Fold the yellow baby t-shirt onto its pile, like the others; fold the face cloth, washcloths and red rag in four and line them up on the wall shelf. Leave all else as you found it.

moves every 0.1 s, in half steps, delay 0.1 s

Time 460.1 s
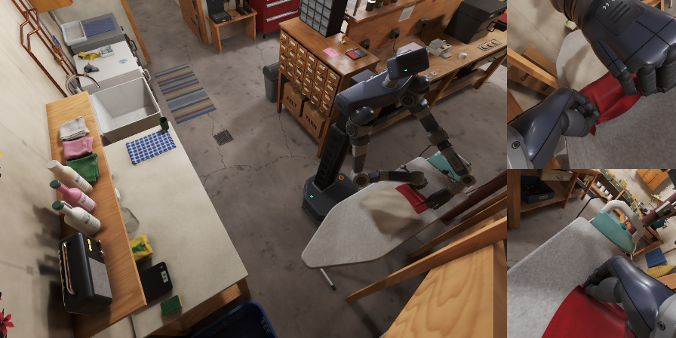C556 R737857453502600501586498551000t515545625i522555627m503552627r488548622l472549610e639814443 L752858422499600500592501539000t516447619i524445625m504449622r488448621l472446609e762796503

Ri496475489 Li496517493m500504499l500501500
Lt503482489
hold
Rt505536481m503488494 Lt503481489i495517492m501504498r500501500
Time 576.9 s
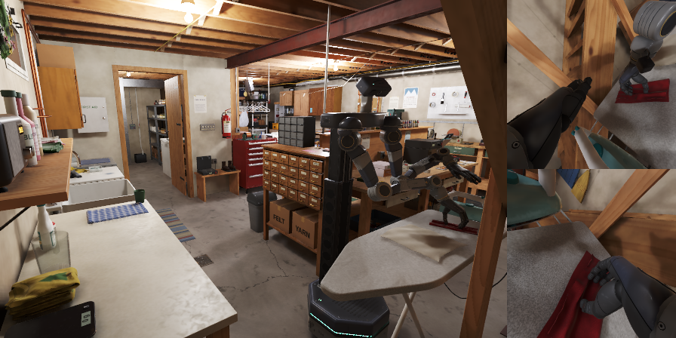C512 R759644574501600498580498440042t515518624i521575625m504576625r487576621l473578609e660600577 L792606614501594466498534594027t555396574i527356597m504351607r483355597l460377585e732610661

hold
R497502500
R497504500 Lm500501500
R497506500 Lm500497496
R497506500 Lm500496495
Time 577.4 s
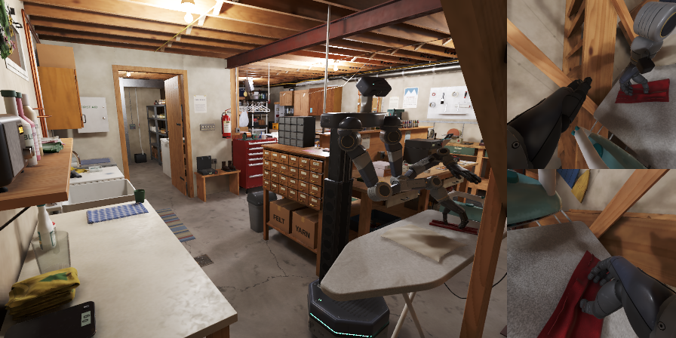C512 R759644574501600498580498440042t515518624i521575625m504576625r487576621l473578609e660600577 L792606614501594466498534594028t555396574i527356597m504351607r483355597l460377585e732610661

hold
R497508500
hold
R494506500t501503500i500499500m500499500r500494500l500494500
Rt501509499i500496499m500498499 Lm500501500
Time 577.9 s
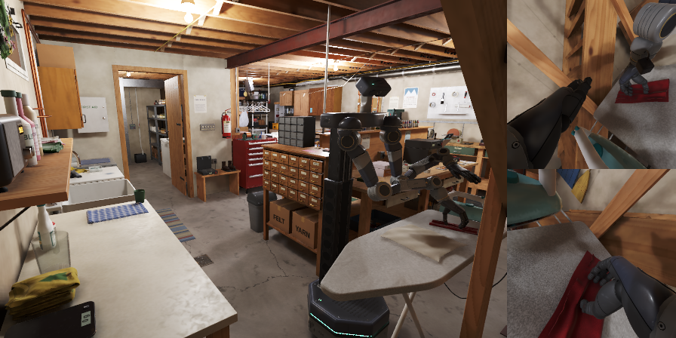C512 R760644574501600499580498440043t514518624i521575625m504576625r487576621l473578609e660600577 L791606614501594466498534594028t555396574i527356597m504350606r483355597l460377585e732610661

Rt502514498i500493499m500496499 Lm500497496
Rt502515498i500493499r500498500
Rt502518496i500492499m500495499r500498500l500498500
Rt501512497r500497500l500497500
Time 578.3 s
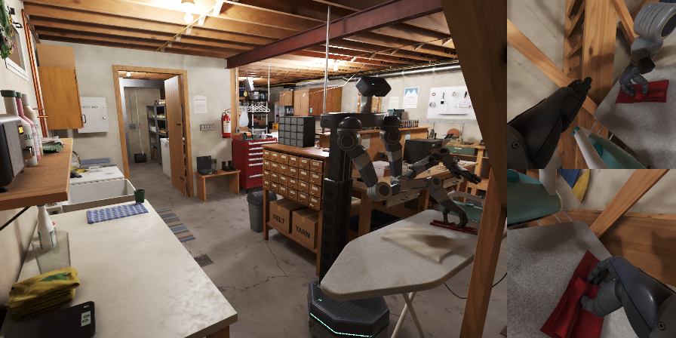C512 R759644574501600499580499440029t515527623i521569624m504572624r487570621l473572609e660600577 L791606614501594466498534594027t555396574i527356597m504351607r483355597l460377585e732610661

R497504500t500507499i500495500m500496500r500496500l500496500
R496506502t500499501i500497500m500497501r500496500l500496500
Rt499495502i500499500r500496500l500496500
Rm500498501r500496500l500496500
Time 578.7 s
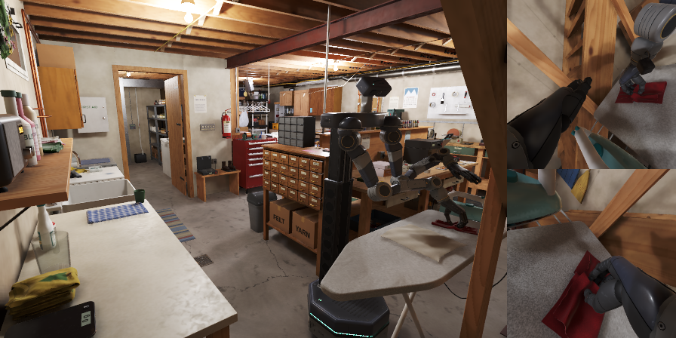C512 R760645574501600498580498440014t516537621i521564624m504568624r487566621l472568609e660600577 L792606614501594466498534594028t555396574i527356597m504350606r483355597l460377585e732610661

R494508503t499495502i500500501
Rt500495502i500501501
R493510502m500499500
R493510502t500494501i500503500m501500500r500503500l500503500
Rt499492501i500504500m500501500r500506500l500506500
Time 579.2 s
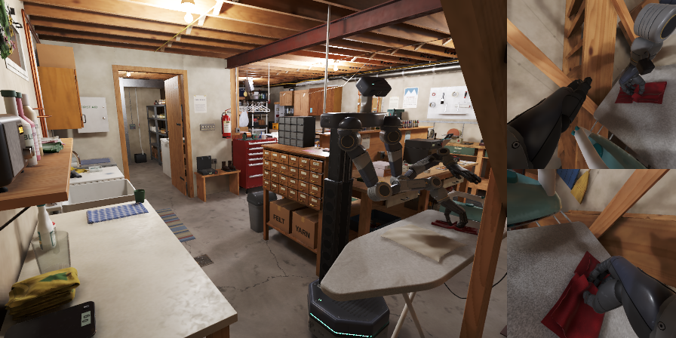C512 R760645574502600498580497440016t516534623i521564625m504567625r487562621l472564609e660600578 L791606614501594466498534594028t555396574i527356597m504350606r483355597l460377585e732610661

R493508502t499491502i500504501r500506500l500506500
Rt499492502i500502501m500499501r500502500l500502500
Rt499495502i500502501m500501501r500497500l500497500
Rt500501501i500499500m500499500r500495500l500495500
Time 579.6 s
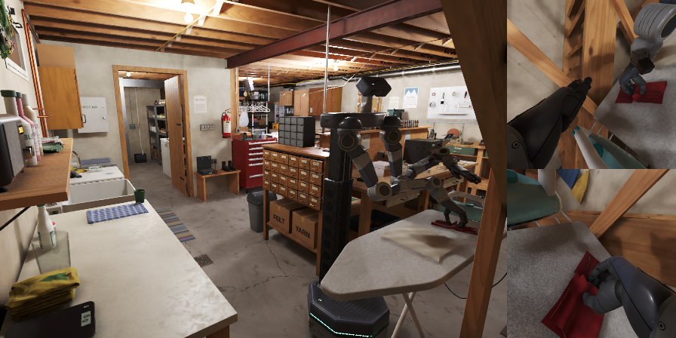C512 R760644574502600498580498440020t515531623i521566625m504567625r487568621l472570609e660600577 L792606614501594466498534594028t555396574i527356597m504350606r483355597l460377585e732610661

Rt500503500i500498500
R493508502t501507498i500495499m500497499r500497500l500497500
Rt501508498i500495499m500496499r500498500
Rt501513496i500492498m500495499l500498500
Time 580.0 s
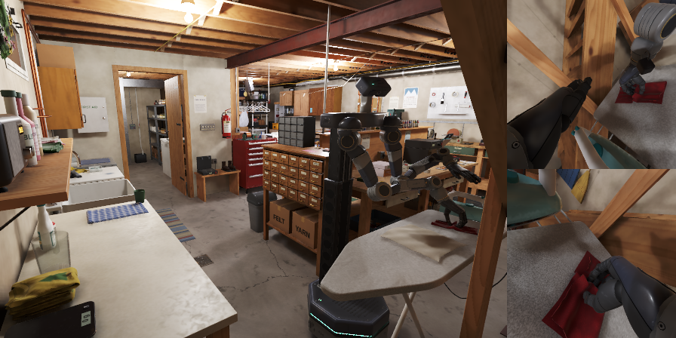C512 R760644574501600498580498440015t516535623i521565625m504566625r487563621l472565609e660600577 L791606614501594466498534594028t555396574i527356597m504350606r483355597l460377585e732610661

Rt501511496i500492498m500496499r500499500
Rt501511496i500491497m500496499r500498500l500498500
Ri500493498m500496499
R494508503t501507498i500493498r500498500l500498500
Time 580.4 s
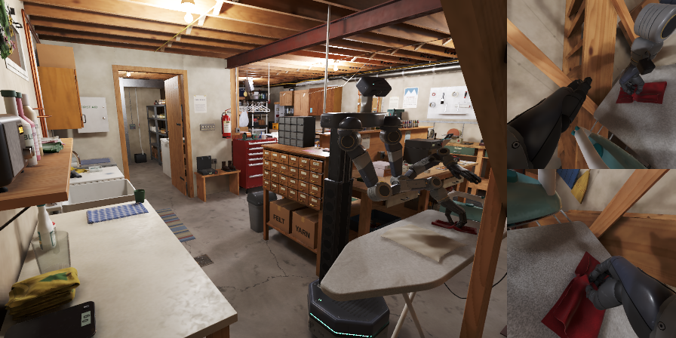C512 R760645574502600498580498440000t516546619i521560624m504561624r487561621l472562609e659601578 L792606614501594466498534594028t555396574i527356597m504350606r483355597l460377585e732610661

Ri499492498m500497500r500498500
Rt501508497i499491498r500498500l501498500
Rm500497499r500498500
Rt501509496i500490497m500496499r500498500l500498500
hold
Rt501510496
Ri500490497r500499500l500499500
Rm501496499
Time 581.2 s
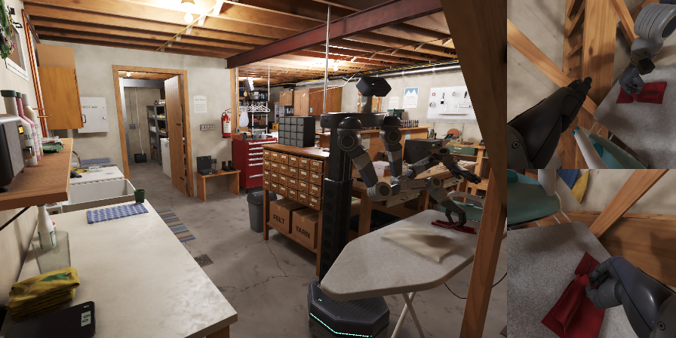C512 R760645574502600498580497440000t516546621i521559625m504559624r487556621l472558609e660600578 L791606614501594466498534594028t555396574i527356597m504350606r483355597l460377585e732610661

Rt501511496r500499500
Ri500489497l500499500
R494510503r500499500
Rt501512495m500495498r500499500l500499500
Ri499489496r500498500l500499500
hold
R497498500500500500500i499488496m500495498
R496498502501500501500l501499500
R494494503t502513494
R494488503m500495498 Lm500501500
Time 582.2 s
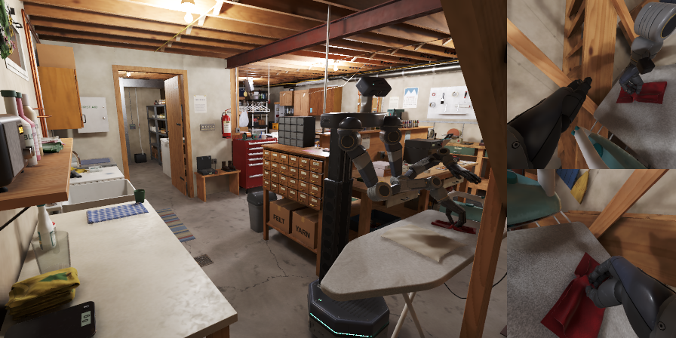C512 R760644574502600498580498440000t516546621i521559625m504558624r487554621l472556609e660601578 L792606614501594466498534594028t555396574i527356597m504350606r483355597l460377585e732610661

R494482500 Lm500497496
R497480500 Lm500496495
R499482499
R499482501r500499500
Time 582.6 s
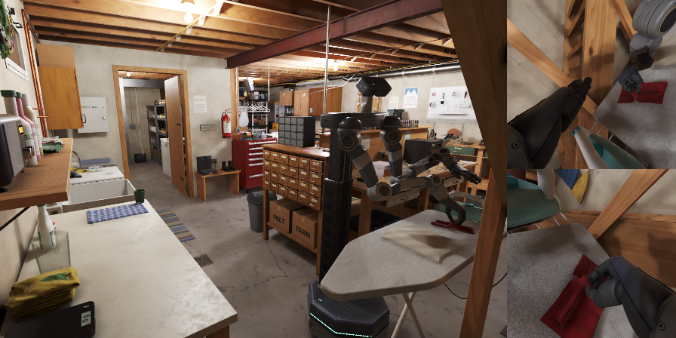C512 R759641574501600499580498440000t516546621i521559625m504557624r487554621l473556609e660600577 L791606614501594466498534594027t555396574i527356597m504351607r483355597l460377585e732610661

R497482500l500499500
R497482500
R497484500 Lm500501500
Lm500497496
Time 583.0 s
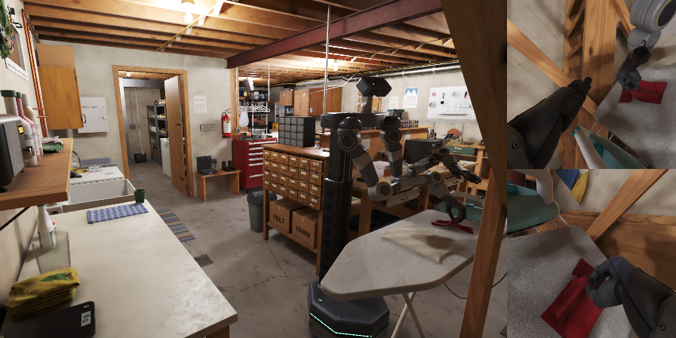C512 R759638574501600499580498440000t516546621i521559625m504557624r487553621l473555609e660600577 L792606614501594466498534594028t555396574i527356597m504350606r483355597l460377585e732610661

Lm500496495
hold
hold
R497488500
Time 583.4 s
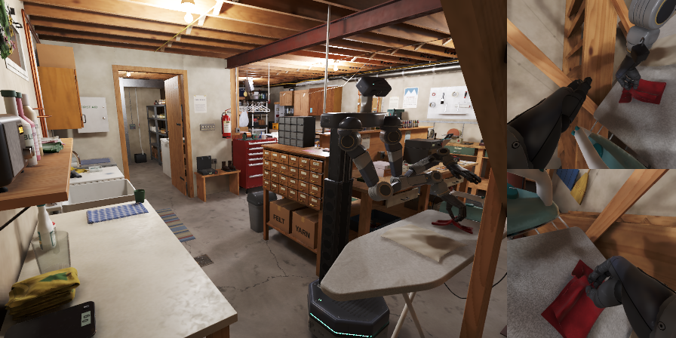C512 R759637574501600499580498440000t516546621i521559625m504557624r487553621l473555609e660600577 L792606614501594466498534594028t555396574i527356597m504350606r483355597l460377585e732610661

R496478499
R496474499 Lm500501500
R496474499 Lm500497496
R496474499 Lm500496495
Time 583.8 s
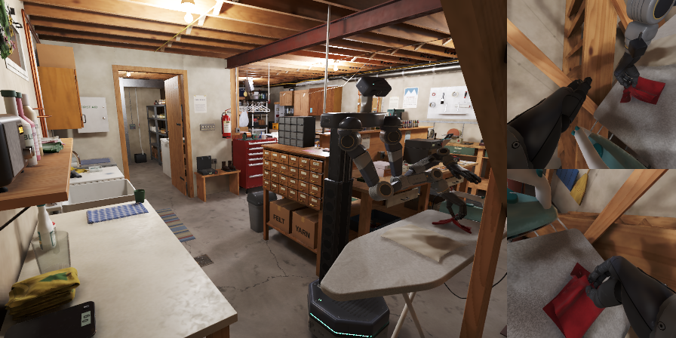C512 R759633574501600499580498440000t516546621i521559625m504557624r487553621l473555609e661599576 L792606614501594466498534594028t555396574i527356597m504351607r483355597l460377585e732610661

R496474499
R496470499
R496468499
R494466497
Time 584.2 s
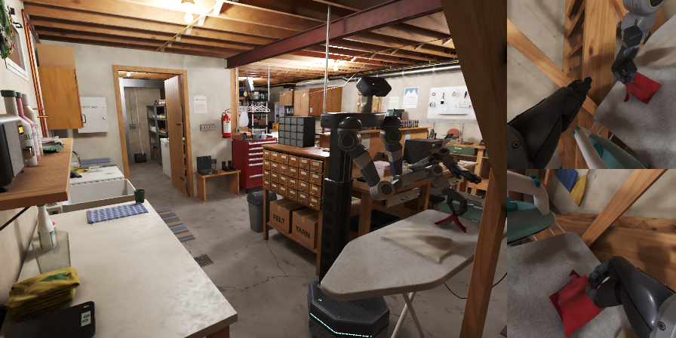C512 R759628574501600499580498440000t516546621i521559625m504557624r487553621l473555609e662598575 L792606614501594466498534594028t555396574i527356597m504350606r483355597l460377585e732610661

R493466499 Lm500501500
R493468499 Lm500497496
R494468497
R494468497
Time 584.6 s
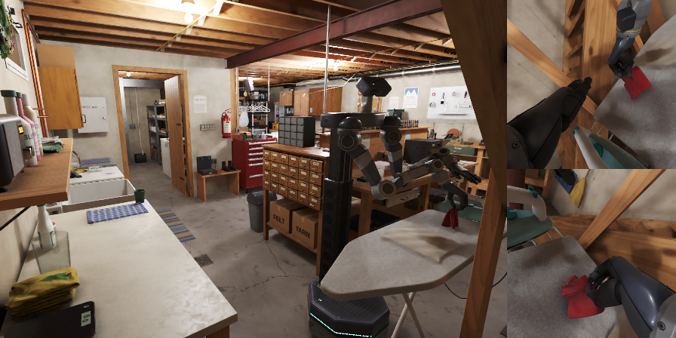C512 R758621573501600499580498440000t516546621i521559625m504557624r487553621l473555609e663597574 L792606614501594466498534594027t555396574i527356597m504352608r483355597l460377585e732610661

R496470499
R496480499
hold
hold
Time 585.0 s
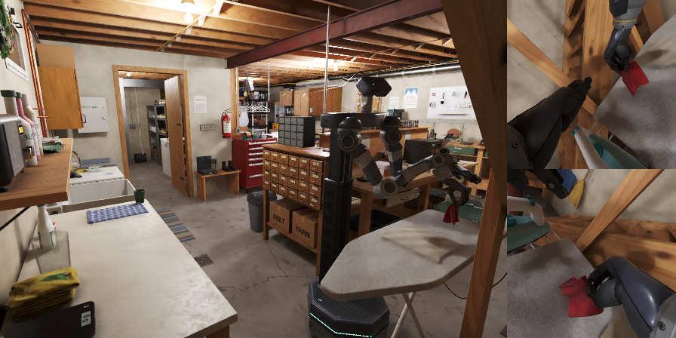C512 R758615573501600499580498440000t516546621i521559625m504557624r487553621l473555609e665596574 L792606614501594466498534594028t555396574i527356597m504350606r483355597l460377585e732610661

hold
hold
hold
hold
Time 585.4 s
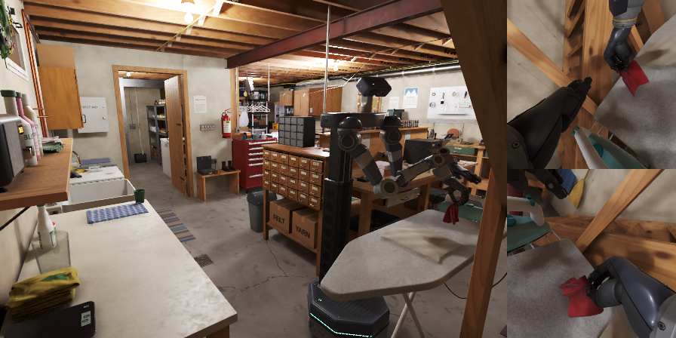C512 R757615573501600499580498440000t516546621i521559625m504557624r487553621l473555609e665596573 L792606614501594466498534594028t555396574i527356597m504350606r483355597l460377585e732610661

hold
hold
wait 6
R496494502 L497496500
R496486502e503482494 L497486500e503486500
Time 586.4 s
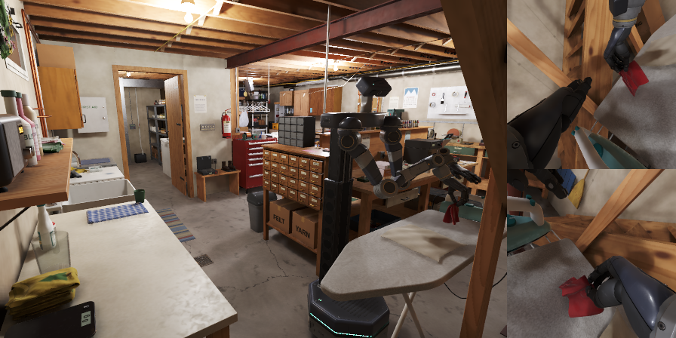C512 R757615573501600499580498440000t516546621i521559625m504557624r487553621l473555609e665596574 L792606614501594466498534594028t555396574i527356597m504350606r483355597l460377585e732610661

R499472501e503468494 L497472500e501472499
R499460499e503458497 L497460500e503460500
R496452502e504456498 L496450502e506456500
R496448502e504454498 L496446502e507456498
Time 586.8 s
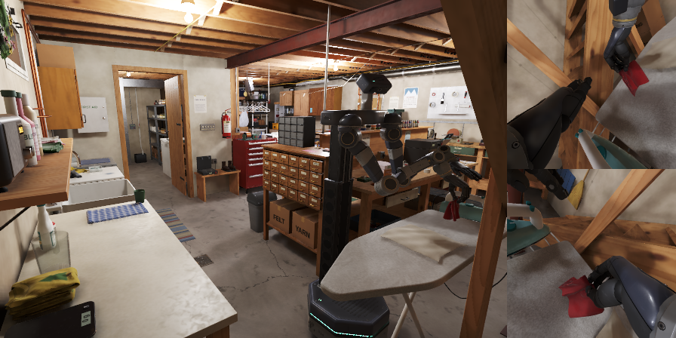C512 R758610573501600499580498440000t516546621i521559625m504557624r487553621l473555609e665590573 L792601614501594466498534594028t555396574i527356597m504350606r483355597l460377585e733605661

R497452500e503456500 L497452500e504458498
R497454500e503456500 L497456500e503458500
R497456500e503458500 L497456500e503458500
R497462500e500460500 L497460500e500460500
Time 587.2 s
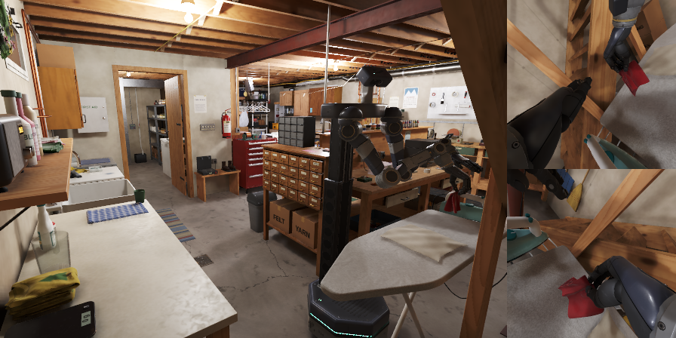C512 R758600573501600499580498440000t516546621i521559625m504557624r487553621l473555609e666580572 L792591614501594466498534594028t555396574i527356597m504350606r483355597l460377585e733596661

R497460500e500460500 L497460500e503460500
R496460502e501460499 L496460502e503460500
R496460502e500460500 L496460502e501460499
R496460499e500460500 L497460500e501458499
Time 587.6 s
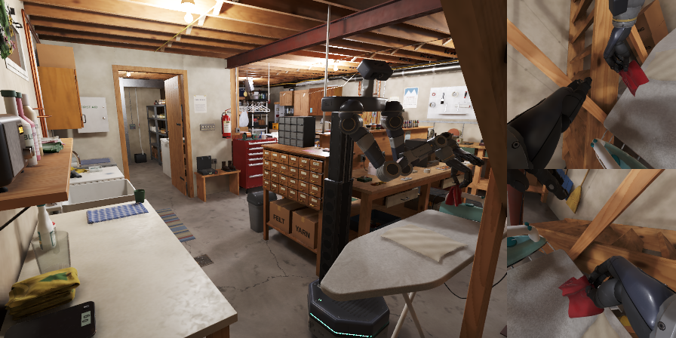C512 R758590573501600499580498440000t516546621i521559625m504557624r487553621l473555609e666572572 L792582614501594466498534594028t555396574i527356597m504350606r483355597l460377585e733587661

R497458500e500458500 L497458500e503458500
R497462500e500458500 L497462500e500458500
R497470500e496462502 L497470500e494460500
R497484500e496476502 L496484502e496476502
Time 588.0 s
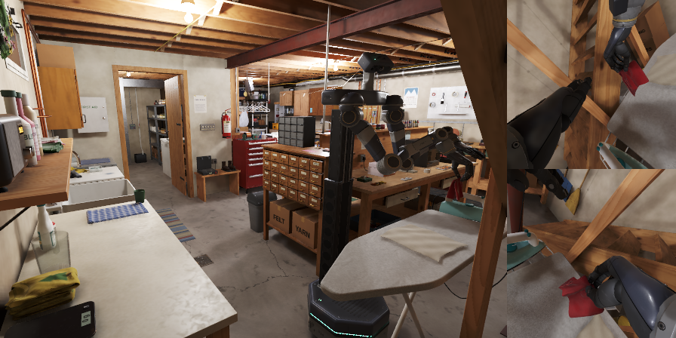C512 R758583573501600499580498440000t516546621i521559625m504557624r487553621l473555609e665563573 L792574614501594466498534594028t555396574i527356597m504350606r483355597l460377585e733578661

R496496502
hold
Lm500501500
Lm500497496
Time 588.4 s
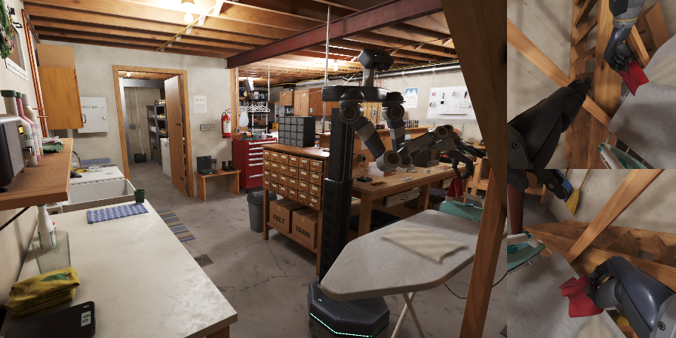C512 R757580573501600499580498440000t516546621i521559625m504557624r487553621l473555609e665560573 L792571614501594466498534594028t555396574i527356597m504350606r483355597l460377585e732575661

Lm500496495
hold
hold
hold
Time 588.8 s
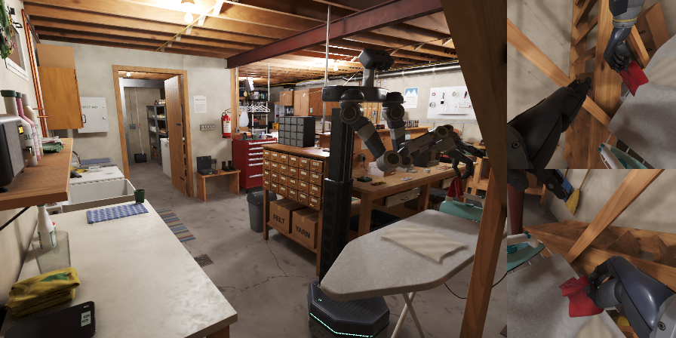C512 R758580573501600499580498440000t516546621i521559625m504557624r487553621l473555609e665560573 L792571614501594466498534594028t555396574i527356597m504350606r483355597l460377585e732575661

hold
Lm500501500
Lm500497496
Lm500496495
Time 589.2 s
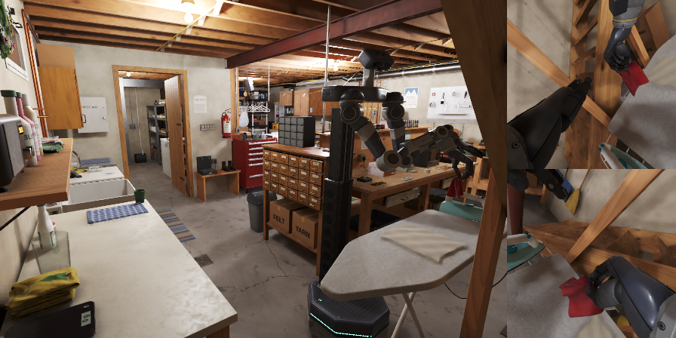C512 R758580573501600499580498440000t516546621i521559625m504557624r487553621l473555609e665560573 L792571614501594466498534594028t555396574i527356597m504351607r483355597l460377585e732575661

hold
hold
B500497496
B500491490
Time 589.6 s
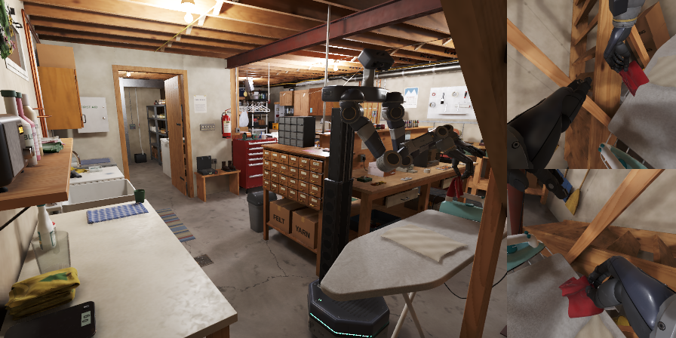C512 R758580573501600499580498440000t516546621i521559625m504557624r487553621l473555609e665560573 L792571614501594466498534594028t555396574i527356597m504350606r483355597l460377585e732575661

B499484481
Lm500501500 B499478473
Lm500497496 B499472465
Lm500496495 B498465458
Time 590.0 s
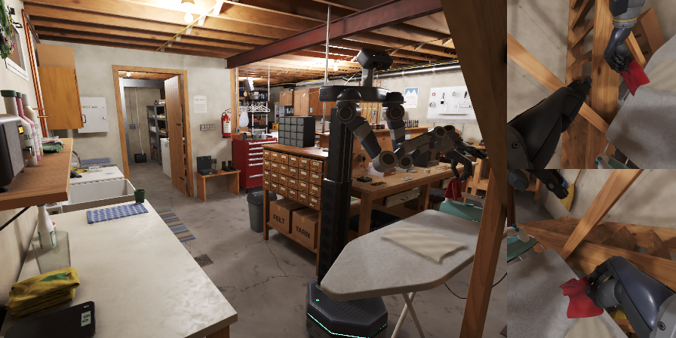C512 R749580565501600498576498435000t516546621i521559625m504557624r487553621l473555609e655560569 L785572604499594466503534594028t555396574i527356597m504351607r483355597l460377585e727575654

L496498499 B497460451
B497455445
B497450439
B496446434
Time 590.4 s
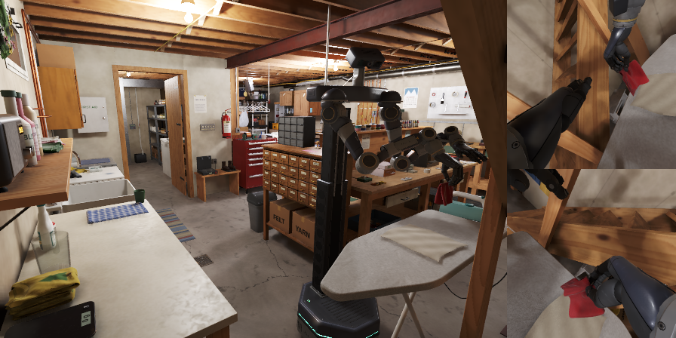C512 R721580543501600498566498425000t516546621i521559625m504557624r487553621l473555609e629560561 L762571576494594467517534593028t555396574i527356597m504350606r483355597l460377585e713575635

B495442429
Lm500501500 B495439425
Lm500497496 B494436422
Lm500496495 B494435420
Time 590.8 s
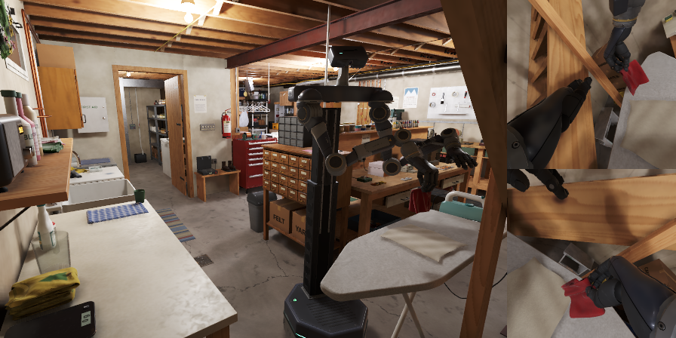C512 R675580520500600498549498413000t516546621i521559625m504557624r487553621l473555609e589560557 L722571544487594469536534587028t555396574i527356597m504351607r483355597l460377585e686575611

B494433418
B494433417
B493433418
B493434419
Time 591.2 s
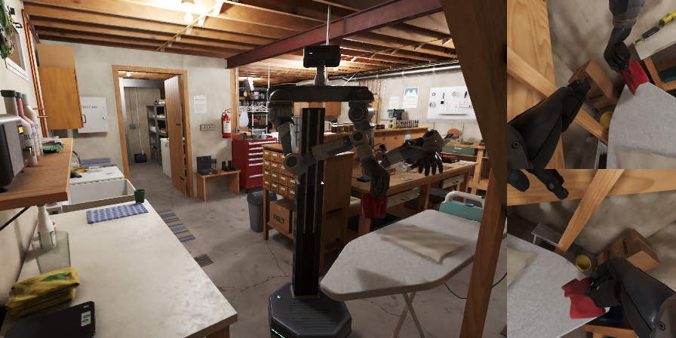C512 R616580506500600498526498403000t515546621i521559625m504557624r487553621l473555609e543560563 L668571517480594473556534575028t555396574i527356597m504350606r483355597l460377585e650575591

Lm500501500 B494435420
Lm500497496 B495437423
B495440426
B495443430
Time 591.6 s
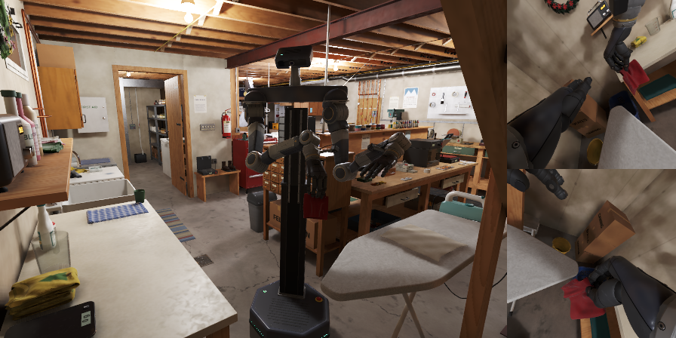C512 R558580507500600498502498400000t515546621i521559625m504556624r487553621l473555609e501560580 L611571505474594479573534560027t555396574i527356597m504352608r483355597l460377585e611575581

B496447435
B497452441
B497457447
B497462453
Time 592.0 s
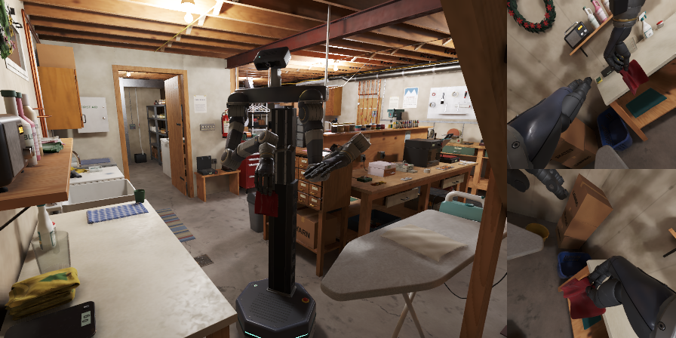C512 R510580518500600498482498402000t515546621i521559625m504556624r487553621l473555609e469560601 L562571506470594484583534544028t555396574i527356597m504350606r483355597l460377585e578575580

B498468461
B499474468
B500480476
B500486483
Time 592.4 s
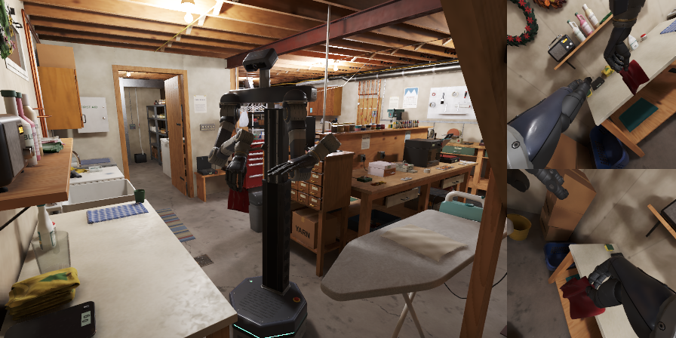C512 R483580530499600498470498405000t515546621i521559625m504556624r487553621l473555609e452560617 L533571512468594488588534533028t555396574i527356597m504350606r483355597l460377585e558575583

B500493492
hold
hold
hold
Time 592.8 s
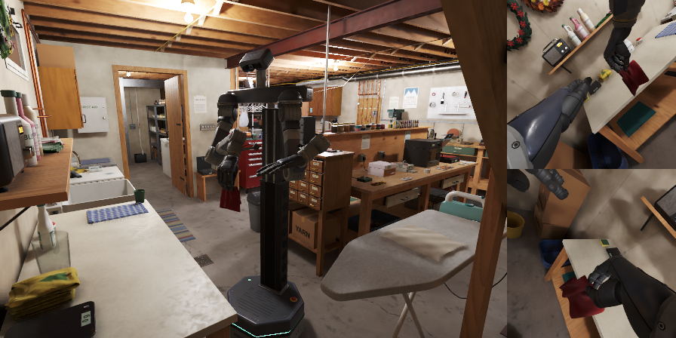C512 R476580533499600498467498406000t515546621i521559625m504556624r487553621l473555609e448560621 L525571513468594489589534531028t555396574i527356597m504350606r483355597l460377585e553575584

hold
hold
hold
hold
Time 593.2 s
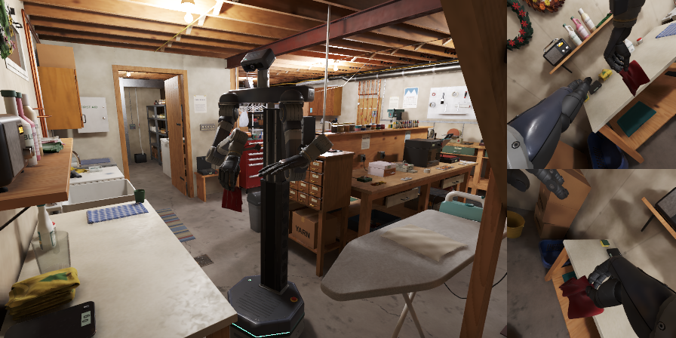C512 R477580533499600498467498406000t515546621i521559625m504556624r487553621l473555609e448560621 L526571513468594489589534531028t555396574i527356597m504350606r483355597l460377585e553575584

hold
hold
hold
hold
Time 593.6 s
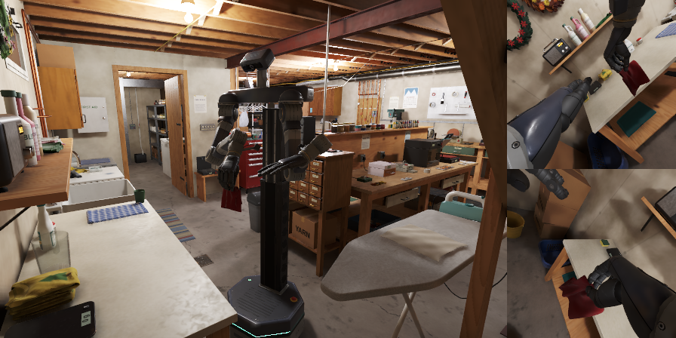C512 R477580533499600498467498406000t515546621i521559625m504556624r487553621l473555609e448560621 L526571513468594489589534531028t555396574i527356597m504350606r483355597l460377585e553575584

hold
hold
B501498499
B503493496
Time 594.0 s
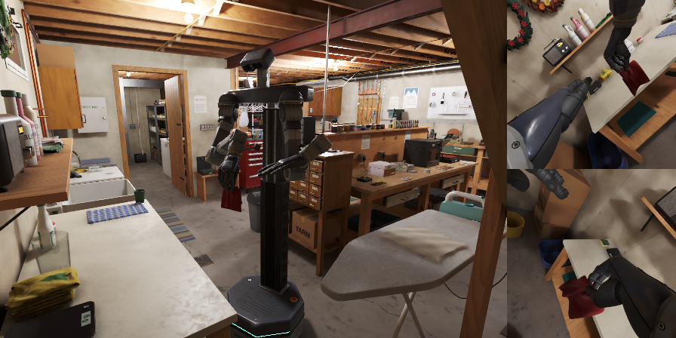C512 R476580533499600498467498406000t515546621i521559625m504556624r487553621l473555609e448560621 L526571513468594489589534531028t555396574i527356597m504350606r483355597l460377585e553575584

B508486491
B513478486
B518469482
B522461478
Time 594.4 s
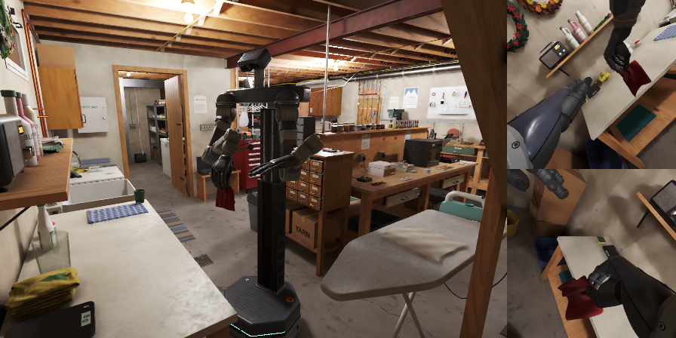C512 R466580535499600498464498407000t515546621i521559625m504556624r487553621l473555609e441560624 L514571514467594490590535528028t555396574i527356597m504350606r483355597l460377585e545575584

B525455475
B528451472
B530446469
B531443467
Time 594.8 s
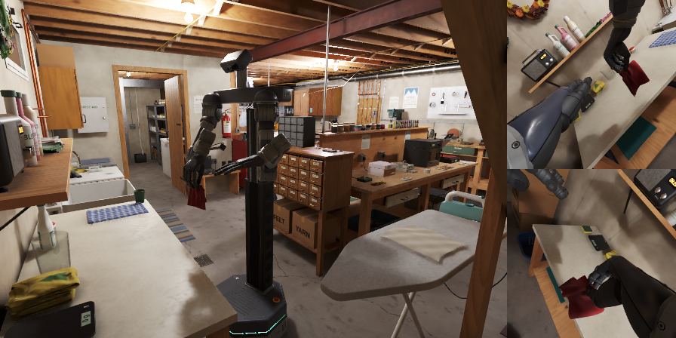C512 R437580542499600499458498409000t515546621i521559625m504556624r487553621l473555609e417560633 L484571517467594492592534522028t555396574i527356597m504350606r483355597l460377585e518575585

B532441466
B532440465
B532440465
B532442466
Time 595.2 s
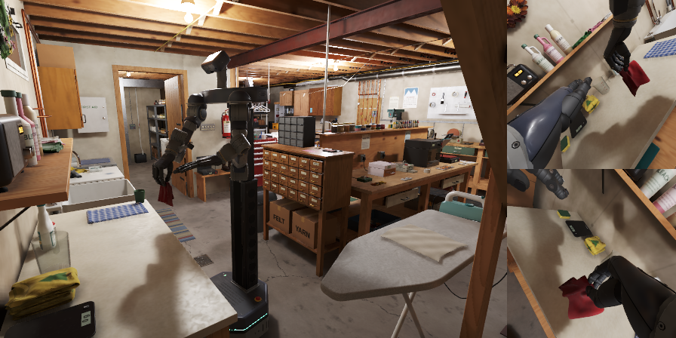C512 R397580555499600499449498414000t515546621i521559625m504556624r487553621l473555609e387560648 L442571526466594496593534512028t555396574i527356597m504350606r483355597l460377585e482575590

B530446468
B528450471
B525455474
Lm500501500 B522461478
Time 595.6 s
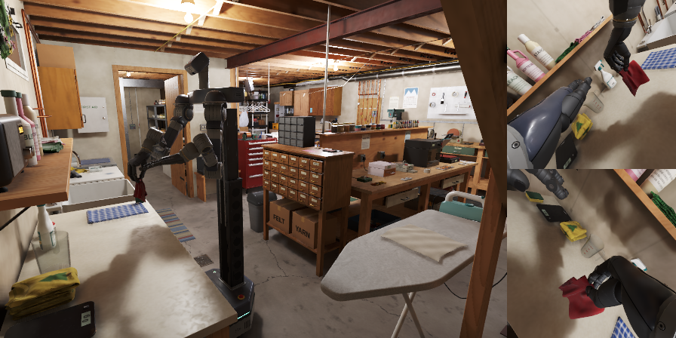C512 R361580572499600499440498420000t515546621i521559625m504556624r487553621l473555609e360560664 L402571538466594499594534503028t555396574i527356597m504350606r483355597l460377585e449575598

Lm500497496 B518468481
Lm500496495 B514476486
B509484491
B504493496
